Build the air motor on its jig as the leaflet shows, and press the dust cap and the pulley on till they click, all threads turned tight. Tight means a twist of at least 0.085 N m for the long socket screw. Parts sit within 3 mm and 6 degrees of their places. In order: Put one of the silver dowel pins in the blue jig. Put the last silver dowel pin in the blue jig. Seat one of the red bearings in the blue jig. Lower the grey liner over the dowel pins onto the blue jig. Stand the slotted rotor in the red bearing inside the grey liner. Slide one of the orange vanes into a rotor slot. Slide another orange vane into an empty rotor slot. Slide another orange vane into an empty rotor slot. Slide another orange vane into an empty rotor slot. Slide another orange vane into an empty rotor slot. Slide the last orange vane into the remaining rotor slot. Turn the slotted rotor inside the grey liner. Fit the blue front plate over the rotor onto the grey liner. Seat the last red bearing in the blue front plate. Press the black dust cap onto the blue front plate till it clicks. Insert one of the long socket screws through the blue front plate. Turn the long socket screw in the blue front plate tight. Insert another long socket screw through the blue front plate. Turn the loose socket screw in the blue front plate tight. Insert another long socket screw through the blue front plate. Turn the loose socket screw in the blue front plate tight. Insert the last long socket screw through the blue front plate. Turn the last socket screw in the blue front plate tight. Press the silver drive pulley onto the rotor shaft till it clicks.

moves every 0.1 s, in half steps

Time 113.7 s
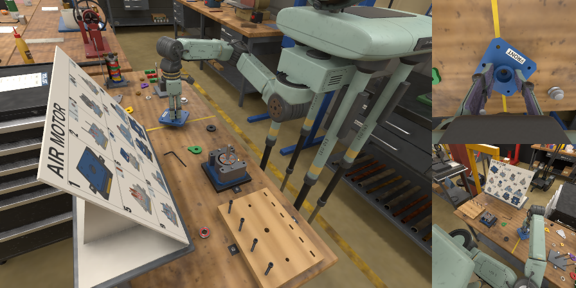C539 R463621445500600500463500593041e526580507

R533440463500542500500e507444488
R548448446502560501500e510438485
R557460439500570500500e511440483
R559466434498576499500e510444481
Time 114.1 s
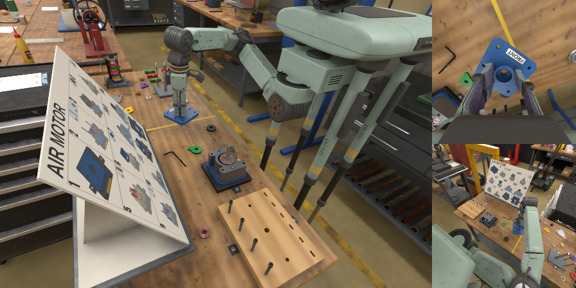C539 R473611434500600501507500600041e528568504

R559468434498576499500e498466483
R559468434498574499500e485482481
R559468434498574499500e472496481
R559468434498576499500e470492475
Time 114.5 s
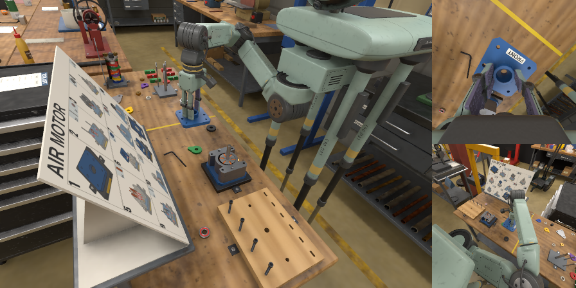C539 R485605420500600500558500581041e526562500

R560468432500578500500e466488471
R559468434500576500500e460490465
R559468434498576499500e455494461
R559470434498576499500e458486455
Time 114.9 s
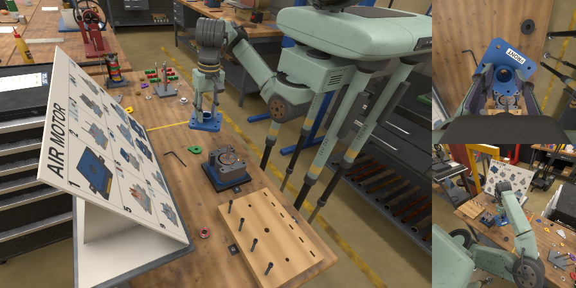C539 R498598406500600500592500539041e518560493

R560468432498576499500e467472451
R560468432498576499500e470470446
R559468434498576499500e465474441
R556470437498574499500e464478436
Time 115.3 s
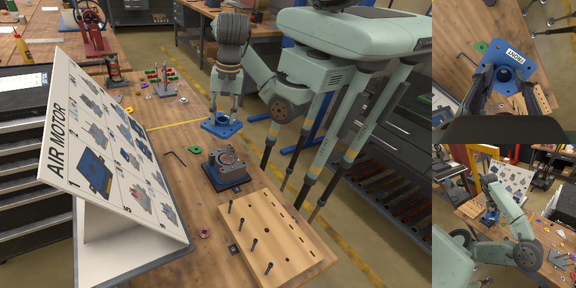C539 R511592392500600500599500485041e511554482

R555472438500572500500e463480433
R544490451500556500500e464496443
R528516467498536499500e464514461
R512532486498518499500e473526483
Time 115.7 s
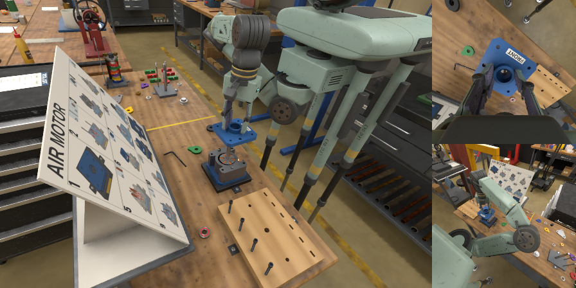C539 R518592383500600500588500452041e504553470

R505530496
R501516498500502500500
R500504500
hold
hold
